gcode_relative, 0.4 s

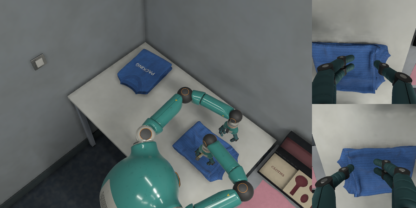R 377 68 134, 0 0 -100, -40 92 0, 45, tips 0 -32 145, 12 30 147, -12 31 147. L 571 153 135, 0 0 -100, 41 -91 0, 45, tips 0 32 146, 12 -30 147, -12 -30 147. Base. Camera -129 -527 1801, 19 52 -83, 94 -34 0

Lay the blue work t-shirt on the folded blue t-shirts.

T1 G91 G1 X2.3 Y-7.4 Z-3.3 A0.0 B0.0 C0.0 S54.0
T1 M100 (thumb) 0.0 -5.0 0.5
T1 M100 (index) 0.0 5.0 -0.1
T1 M100 (middle) 0.0 4.5 -0.1
T2 G91 G1 X3.5 Y-6.6 Z-3.0 A0.0 B0.0 C0.0 S63.1
T2 M100 (thumb) 0.0 9.0 -0.1
T2 M100 (index) 0.0 -8.7 -0.1
T2 M100 (middle) 0.0 -9.2 -0.2
